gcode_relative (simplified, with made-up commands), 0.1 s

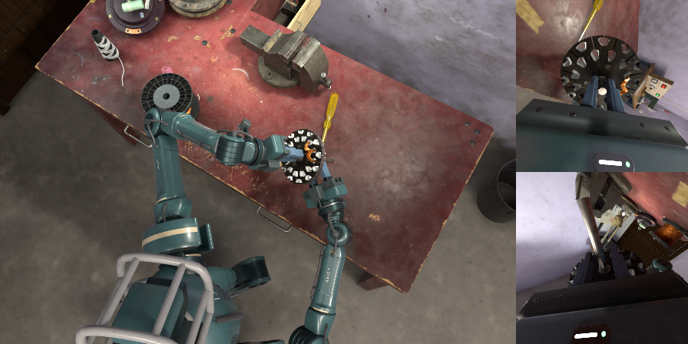R 439 352 150, -9 99 10, -72 0 -70, 32. L 393 358 199, 72 0 -69, 69 -2 72, 17. Camera 320 -16 1256, -3 32 -95, 97 -21 -10

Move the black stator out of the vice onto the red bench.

T1 G91 G1 X0.0 Y0.0 Z0.0 A0.0 B0.0 C0.0 S0.8
T2 G91 G1 X0.0 Y0.0 Z0.0 A0.0 B0.0 C0.0 S0.3
